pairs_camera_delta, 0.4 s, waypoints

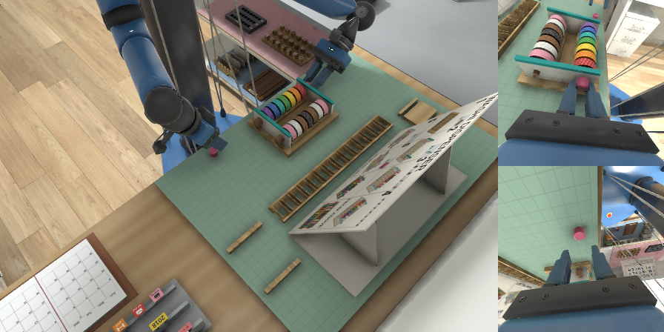R -85 -67 969, 38 23 90, -67 -60 44, 40. L 170 -226 1087, -58 79 20, -67 -60 44, 21. Base. Camera 832, -5 -55 -83

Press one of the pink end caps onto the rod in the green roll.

R: position x=-7 y=+8 z=+7 rotation rx=-0.4 ry=-0.7 rz=+0.1 grip=-1 | L: position x=+0 y=+0 z=+0 rotation rx=-0.3 ry=+0.6 rz=-0.1 grip=-21 | base forward=+0 left=+0 turn_left=+0.0
